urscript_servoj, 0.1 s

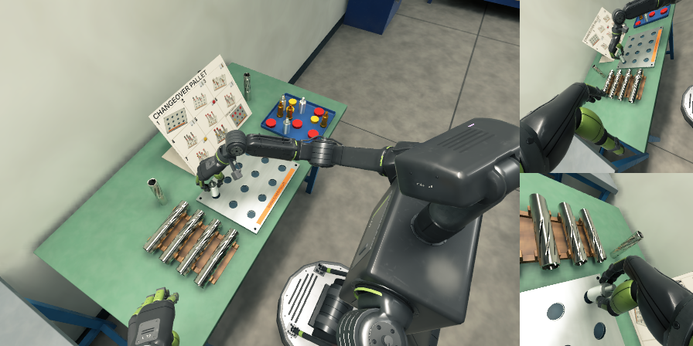R joints 55 10 -42 68 46 -70 -9, 615 -21 93, 0 0 -100, 72 69 0, 23, tips 15 25 124, 24 62 125, 7 65 125, -10 42 56, -22 42 51. L joints 101 91 -72 108 115 -83 -23, 371 387 337, 0 -1 -100, -71 71 -1, 96, tips 15 12 123, 21 -106 124, 4 -106 125, -13 -107 122, -28 -104 102. Torso joints 447. Base. Camera 194 352 977, 28 -48 -83, -86 -50 0
servoj([0.9639, 0.1721, -0.7409, 1.1894, 0.8071, -1.2236, -0.1532]) # right
rq_move(193) # right
set_thumb([0.015, 0.025, 0.124]) # right
set_index([0.024, 0.062, 0.125]) # right
set_middle([0.007, 0.065, 0.125]) # right
set_ring([-0.010, 0.042, 0.056]) # right
set_little([-0.022, 0.042, 0.051]) # right
servoj([1.7606, 1.5819, -1.2532, 1.8788, 2.0033, -1.4524, -0.3970]) # left
rq_move(0) # left
set_thumb([0.015, 0.012, 0.123]) # left
set_index([0.021, -0.106, 0.124]) # left
set_middle([0.004, -0.106, 0.125]) # left
set_ring([-0.013, -0.107, 0.122]) # left
set_little([-0.028, -0.104, 0.102]) # left
set_torso([0.447])
set_base([0.000, 0.000, 0.0000])

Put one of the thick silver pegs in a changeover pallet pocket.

servoj([0.9528, 0.1738, -0.7418, 1.1893, 0.8022, -1.2078, -0.1569]) # right
rq_move(232) # right
set_thumb([0.018, 0.050, 0.116]) # right
set_index([0.022, 0.050, 0.121]) # right
set_middle([0.006, 0.053, 0.120]) # right
set_ring([-0.011, 0.042, 0.056]) # right
servoj([1.7606, 1.5824, -1.2534, 1.8787, 2.0040, -1.4522, -0.3979]) # left
set_base([0.000, 0.000, -0.0001])
